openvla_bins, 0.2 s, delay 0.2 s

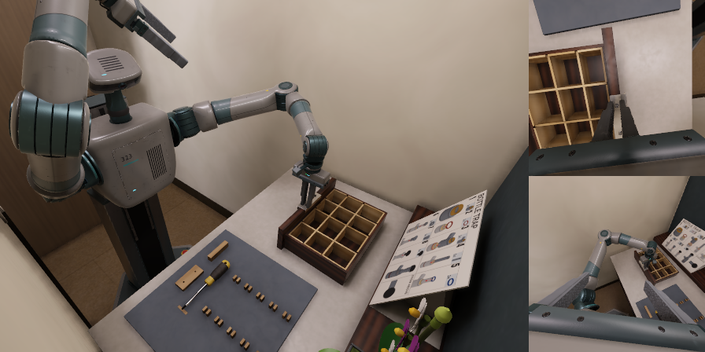R -234 -335 720, 52 32 79, 40 73 -55, 128. L 164 106 1073, -3 80 60, -78 -39 48, 15. Base. Camera 849, 3 -80 -60

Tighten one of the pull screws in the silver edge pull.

128 128 128 128 128 128 255 128 128 128 127 163 154 6 128 128 128
